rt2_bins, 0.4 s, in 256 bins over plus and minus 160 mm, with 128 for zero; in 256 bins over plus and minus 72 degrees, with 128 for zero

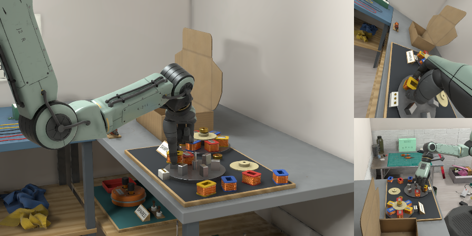R 604 57 62, 0 0 -100, 77 64 0, 15, tips 20 33 148, 20 80 150, 8 54 76, -13 51 67. Camera -393 -1033 550, 66 71 -25, 73 -68 0

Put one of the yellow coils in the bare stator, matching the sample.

0 128 128 120 128 128 128 255 128 128 128 128 128 128 128 128 128 128 128 128
